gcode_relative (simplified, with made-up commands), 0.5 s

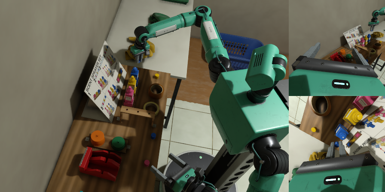R 382 -619 213, 0 0 -100, 94 34 0, 14. L 497 152 444, 52 -85 -13, -82 -44 -38, 110. Camera 766 530 1426, -23 -57 -79, -96 25 9

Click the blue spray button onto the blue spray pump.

T1 G91 G1 X20.5 Y11.6 Z-1.6 A0.0 B0.0 C34.7 S0.0
